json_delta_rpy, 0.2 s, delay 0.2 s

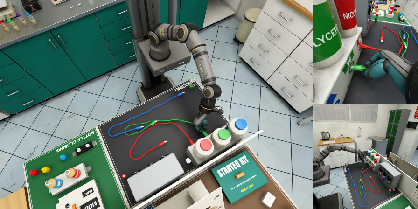R 679 -50 48, 59 15 -79, -12 -96 -27, 0, tips 8 38 102, 13 48 106, 6 38 52. Base. Camera 839 -331 899, -43 14 -89, 43 90 -6

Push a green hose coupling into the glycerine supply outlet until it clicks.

{"arm": {"position": {"x": -2.0, "y": -0.5, "z": -1.1}}}
